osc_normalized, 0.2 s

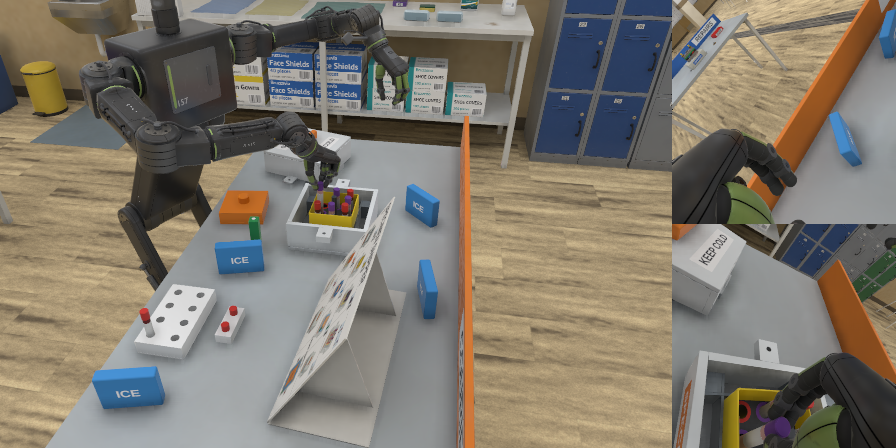R 462 89 149, 0 0 -100, 3 100 0, 10, tips 16 33 124, 23 58 125, 6 58 125, -10 43 56, -22 42 51. L 468 390 296, 0 0 -100, -100 0 0, 30, tips 15 -24 125, 23 -69 126, 6 -69 125, -10 -40 66, -22 -39 59. Base. Camera 1288 -823 865, -53 63 -57, 77 64 -1

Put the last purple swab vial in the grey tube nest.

[-0.002, -0.003, -0.039, 0.004, -0.011, -0.013, 1.00, 0.000, 0.000, 0.000, 0.000, 0.000, 0.000, 0.000, 0.000, 0.000, 0.000, 0.000, 0.000, 0.000, 0.000, 0.000, 0.000, 0.000, 0.000, 0.000, 0.000, 0.000, 0.37, 0.000, 0.000, 0.000, 0.000, 0.000, 0.000, 0.000, 0.000, 0.000, 0.000, 0.000, 0.000, 0.000, 0.000, 0.000, 0.000, 0.000, 0.000]
